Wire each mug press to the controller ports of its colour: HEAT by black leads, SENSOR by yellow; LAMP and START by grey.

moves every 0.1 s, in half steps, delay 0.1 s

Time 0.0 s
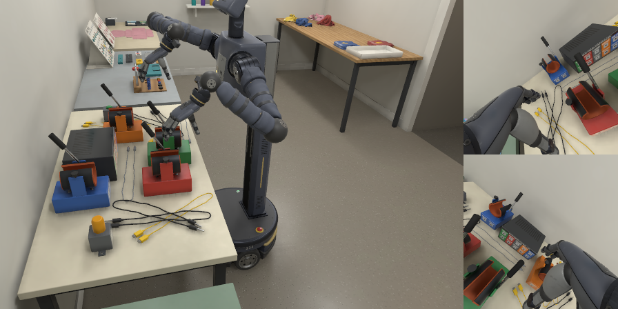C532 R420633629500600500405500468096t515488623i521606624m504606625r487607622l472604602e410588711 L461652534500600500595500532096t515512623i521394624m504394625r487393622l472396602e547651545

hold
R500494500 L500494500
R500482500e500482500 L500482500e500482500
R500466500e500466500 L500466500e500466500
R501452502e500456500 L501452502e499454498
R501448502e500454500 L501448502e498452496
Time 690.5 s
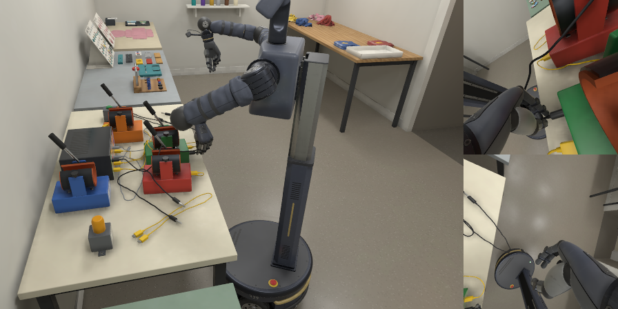C532 R477645711506574433533562571028t515525624i524568626m506568625r490540566l478539560e544605734 L469718615486598515451480585000t513463625i524448626m507447626r490460565l479461559e458647557

L467502490r500500497l501499497
L468502492r500500497
L469502494t508473489r500500497l500500498
L474504496499498503500r500500497l500500498
L479504496l500500498
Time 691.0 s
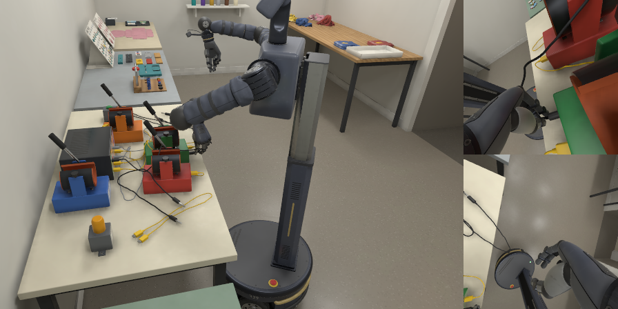C532 R477645711506574433533562571028t515525624i524568626m506568625r490540566l478539560e544605734 L467718614487598515451481585000t509460625i524449626m501449626r490459561l479460555e458646556

L483504496r500499497l500499498
L484504498l500499498
Lr500499497
Lr499499498l500499499
Ll500499499
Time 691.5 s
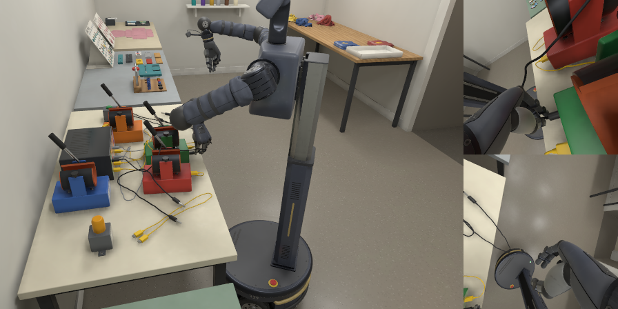C532 R477645711507574433533562571028t515525624i524568626m506568625r490540566l478539560e544605734 L467718614487598515451481585000t509460625i524449626m501449626r491458558l478459552e458647556

L484504498t508474489m504511494
L494504501t507483493i498504498m504506496r500500501l500500501
L503502503t506500498i499493500m503495498r500500504l501502503
L503504503t505513500i500486500m502485500r500502508l500501505
L503504501t505515500i501484499m501484500l500501504
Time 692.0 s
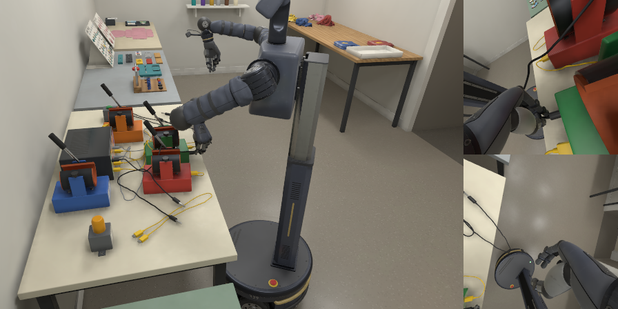C532 R477645711507574433533562571028t515525624i524568626m506568625r490540566l478539560e544605734 L468718615486598515451480585000t511460624i524447626m505447625r490458558l478459552e458647556

L502500499t503515501i500487499m501486501
L504496498t501506500i499495499m501491500r500500502l500500502
Lt500501500i499499500r500500502
Ll500500502
Lt499499500m500499500
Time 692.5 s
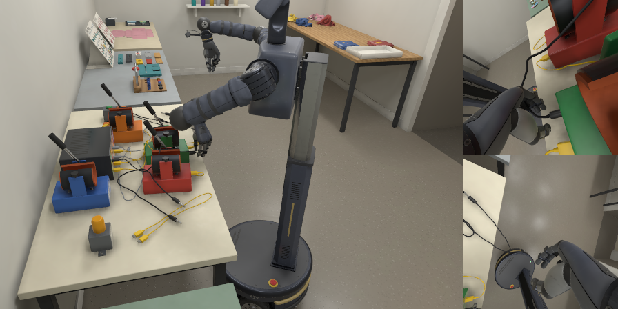C532 R476645711507574433533562571028t515525624i524568626m506568625r490540566l478539560e544605734 L468718615486598514451480585029t516475624i524432625m507429625r490460565l478460557e458647557

Li500501500m500500501l501500501
L503496501497500499500t500498500m499498501l501501501
L502478504490502498500t500492498i499504499m499502499r500500499l501501500e494482527
L501454508481504495500t500501500i500499500m499503500r500500499l500501501e488460547
L501430513477504492500t500502500r500501500e481434556
L502410514481500491500m500501501r500500501l500500501e474412551
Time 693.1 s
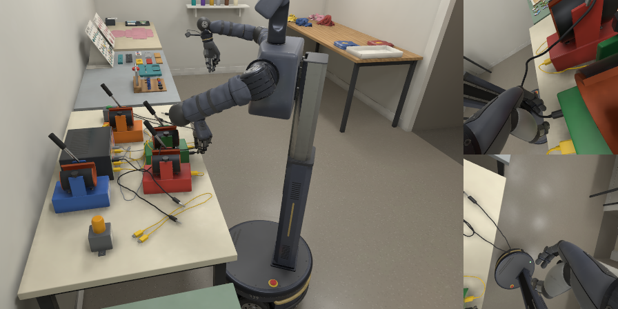C532 R476645711507574433533562571028t515525624i524568626m506568625r490540566l478539560e544605734 L468713615488599507452488587022t515470623i523434625m506432625r490460566l479461559e457643561

L505396511494494492500m500502499e469402524
L509390505506488493500e468412488
L507396486511484495500e469418463
L506408465511480495500m500499500r500500499e471432438
L506432439507472495500e477456416
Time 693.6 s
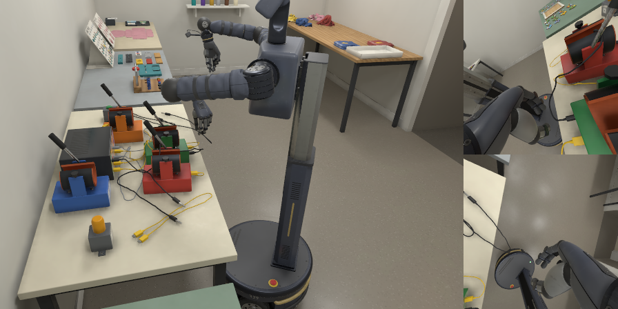C532 R477645712507574433533562571028t515525624i524568626m506568625r490540566l478539560e544605734 L469688617493600504446493584026t515474624i524432625m506433625r490460567l478461560e449620564

L510456417499466494500
L512476403498462494500
L513488399496462495500
L514496396496462495500
L512496397496464495500
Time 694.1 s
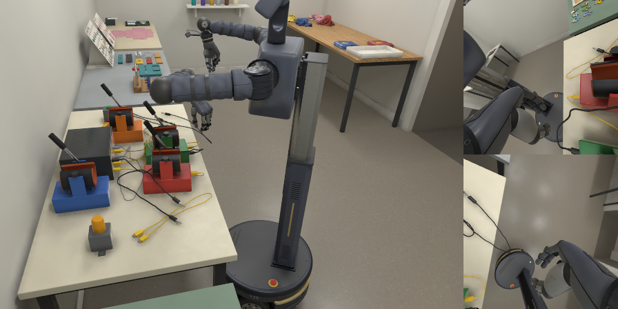C532 R476645711507574433533562571028t515525624i524568626m506568625r490540566l478539560e544605734 L472676595496600504423494563027t515474624i524432625m506432626r490460566l478461560e446613537

L511496404498466494500
L510496413498468494500
L508498433498474494500
L507498456497484497500
L504498479497492499500
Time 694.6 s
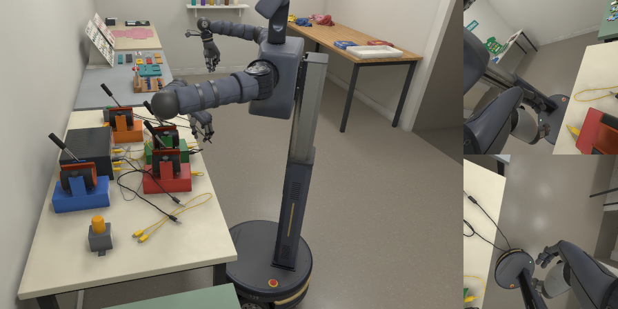C532 R476645711507574433533562571028t515525624i524568626m506568625r490540566l478539560e544605734 L475675569500600501407500536027t515474624i524432625m506432626r490460566l478461560e455612505

hold
hold
hold
L485500496496500502500
L470500491494500502500
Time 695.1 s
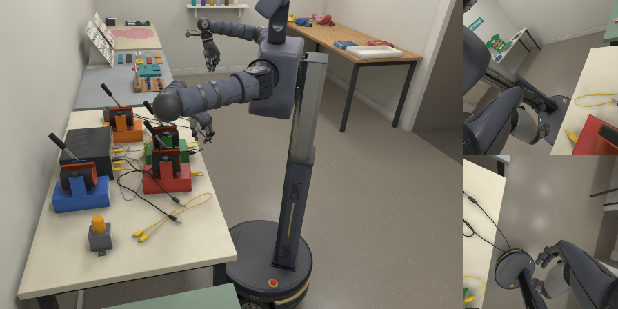C532 R476645712507574433533562571028t515525624i524568626m506568625r490540566l478539560e544605734 L476675568500600500406500534027t515474624i524432625m506432626r490460566l478461560e455612504

L456500489491500504500
L449500487489500505500
L456500489489500505500
L470500491493500503500
L487500495
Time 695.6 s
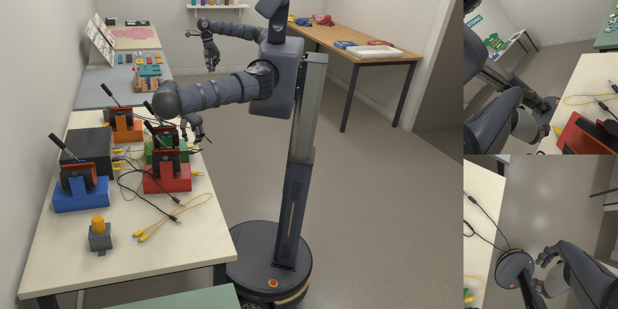C532 R476645711507574433533562571028t515525624i524568626m506568625r490540566l478539560e544605734 L465675565497600492406500534027t515474624i524432625m506432626r490460566l478461560e454611506

hold
hold
hold
B499500501
B495500510
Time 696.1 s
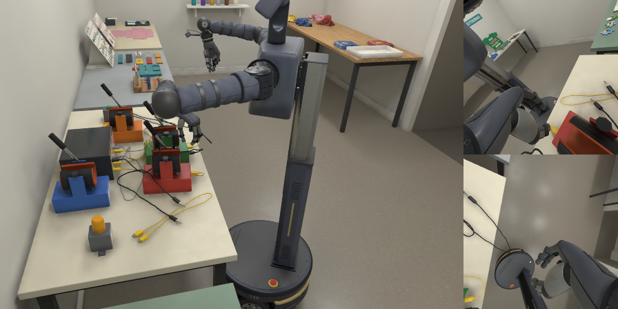C532 R476645711507574433533562571028t515525624i524568626m506568625r490540566l478539560e544605734 L463675564496599490406500534027t515474624i524432625m506432626r490460566l478461560e454610506

B488500527
B480499546
R503496492 L506498493500500500500 B474499558
B471498561
B473499557
